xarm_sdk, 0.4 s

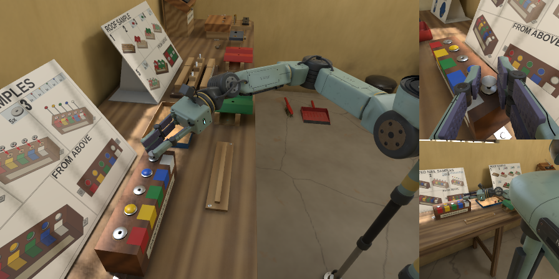R 736 264 110, 27 93 -25, 96 -27 1, 22. Base. Camera 438 604 479, 34 -71 -62, -90 -44 1
arm.set_servo_cartesian([735.7, 264.3, 110.4, 178.0, -75.6, 76.0])
arm.set_gripper_position(157)
base.move(0.0, 0.0, 0.0)

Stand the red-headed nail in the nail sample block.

arm.set_servo_cartesian([735.7, 264.2, 115.7, 176.8, -75.4, 77.6])
arm.set_gripper_position(242)
base.move(0.2, -0.2, 0.0)
